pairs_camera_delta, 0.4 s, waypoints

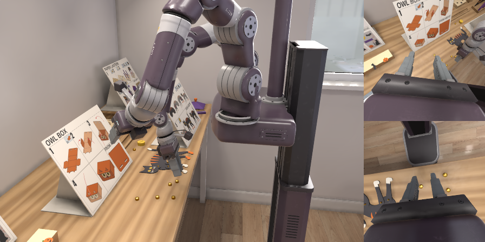R -15 188 1257, 30 91 28, -14 33 -93, 33. L -165 40 920, -43 43 79, 81 -20 55, 50. Base. Camera 1478, 0 -94 -33

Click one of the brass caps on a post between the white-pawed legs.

R: position x=+2 y=+4 z=-8 rotation rx=-2.4 ry=+24.8 rz=+2.0 | L: position x=+0 y=+0 z=+0 rotation rx=-0.1 ry=+0.0 rz=+0.0 | base forward=+0 left=+0 turn_left=+0.0
